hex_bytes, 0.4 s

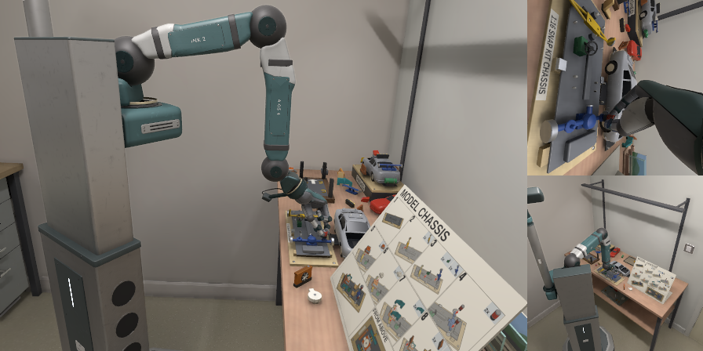R 187 475 922, 34 83 -45, 76 4 65, 0, tips 15 37 124, 16 59 125, 7 44 63. Base. Camera 539, 1 32 95, 100 -3 0

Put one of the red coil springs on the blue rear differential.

81E80282D800800800FFF800800800800800800800800800800800800
